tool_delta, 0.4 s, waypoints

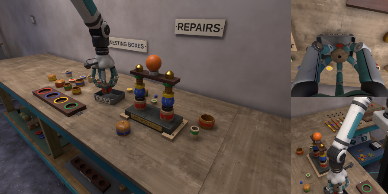R -198 305 743, 0 100 0, -11 0 99, 43, tips 0 -32 146, 29 -10 146, 17 24 146, -16 23 146, -28 -9 146. Base. Camera 387, 0 45 89, 100 1 0

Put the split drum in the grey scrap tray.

R501500534500500500486t500509496i487506494m493488494r509489494l512504495 B499500500
